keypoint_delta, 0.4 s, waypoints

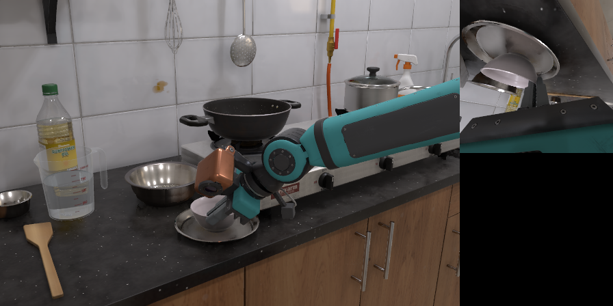R -35 397 816, -63 69 34, -9 37 -92, 3. Camera 1300, 0 31 95, 100 0 0

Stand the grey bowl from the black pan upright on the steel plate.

R502499501499503496500499505
